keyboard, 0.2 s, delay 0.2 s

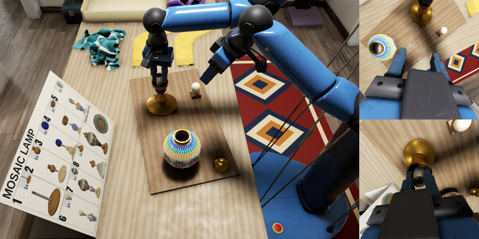R -73 692 755, 0 100 0, 98 0 -18, 27. L 91 562 632, -35 90 26, 59 0 80, 56. Base. Camera 848, 0 78 63, 100 0 0

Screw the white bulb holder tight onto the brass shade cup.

R> x14
